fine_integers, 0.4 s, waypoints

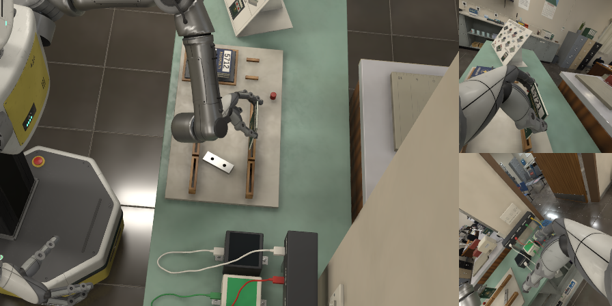R 388 -431 373, 53 76 -37, 73 -64 -26, 104, tips 9 -10 133, 25 112 135, 7 113 135, -11 113 131. L 691 137 172, 78 13 -61, 17 -99 0, 83, tips 11 -2 134, 26 -100 136, 7 -101 136, -11 -44 62. Base. Camera 719 -833 1799, -4 46 -89, 97 22 7
38785,-43080,37277,-20433,-7150,-11966,10370,876,-995,13308,2490,11225,13492,653,11269,13534,-1139,11308,13134,69122,13745,17241,-27400,-2305,-13545,8263,1062,-181,13376,2591,-9981,13582,697,-10149,13555,-1101,-4444,6233,0,0,0

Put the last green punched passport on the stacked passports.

38805,-42990,37309,-20454,-7153,-11955,10370,877,-993,13308,2491,11221,13493,655,11266,13535,-1140,11305,13136,67235,17462,19553,-29302,-2443,-9495,6791,1055,-1653,13401,2488,-9446,13622,685,-9536,13544,-1102,-4675,6057,-3,-5,-5
